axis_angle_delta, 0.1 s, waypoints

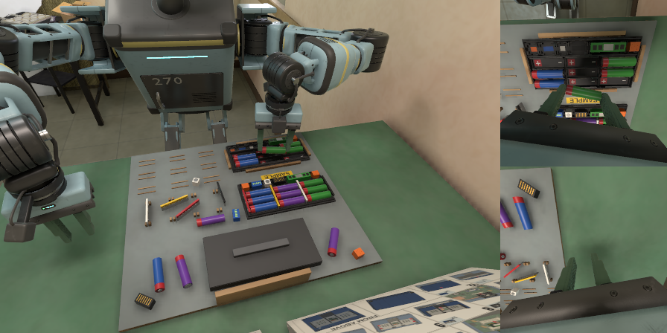R 655 -180 97, 0 0 -100, 30 -95 0, 28. L 428 246 75, 0 -1 -100, 13 99 0, 64. Base. Camera 964 91 546, -70 12 -71, 14 99 3

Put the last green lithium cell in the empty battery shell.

right position: 0.1 0.0 0.0; rotation: 0.35 -0.12 -0.93 0.5; gripper: 2.9
left position: -1.0 5.3 -0.9; rotation: 0.05 0.00 1.00 11.0; gripper: 6.2
base: 0.0 0.0 0.0
